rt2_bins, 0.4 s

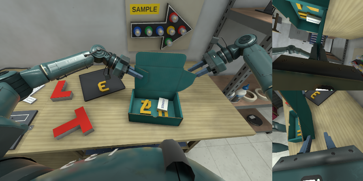R 602 -125 174, -11 71 -69, 99 15 -1, 42. L 523 113 170, 11 -88 -47, 99 13 0, 7. Base. Head 15 46. Camera 106 21 509, 67 18 -72, 26 -97 0

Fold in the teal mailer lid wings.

0 93 143 128 143 130 129 157 128 128 128 128 128 128 255 128 128 128 128 128
